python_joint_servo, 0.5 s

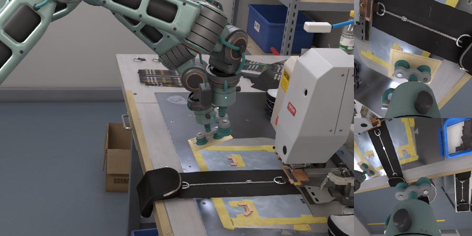R joints 145 -13 -4 83 -30 -52 -149, 613 -116 260, 10 10 -99, -1 -99 -10, 40. L joints 126 -12 -2 84 -9 -24 111, 673 151 79, 30 -3 -95, -95 -11 -29, 0. Torso joints 609. Camera 279 -1154 797, 20 88 -44, 98 -18 8
right.servo_j([2.536, -0.228, -0.063, 1.449, -0.515, -0.902, -2.594])
right.gripper.move(0.040)
left.servo_j([2.195, -0.215, -0.039, 1.458, -0.152, -0.420, 1.934])
left.gripper.move(0.000)
torso.move(0.609)

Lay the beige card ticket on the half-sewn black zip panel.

right.servo_j([2.538, -0.230, -0.062, 1.451, -0.515, -0.902, -2.593])
left.servo_j([1.929, -0.292, 0.012, 0.983, -0.134, -0.923, 1.950])
